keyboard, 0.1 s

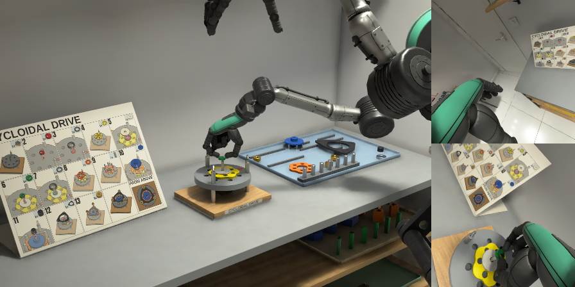R 18 653 1705, -1 100 1, -97 -1 25, 6, tips 18 32 106, 18 61 108, 6 45 62, -10 43 56, -22 42 51. L 52 207 1198, 0 100 0, 100 0 3, 96, tips 15 12 123, 21 -106 124, 4 -106 125, -13 -107 122, -28 -104 102. Base. Camera 1572, 0 34 94, 100 0 0

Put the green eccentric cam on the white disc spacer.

R> f1 q2 x6
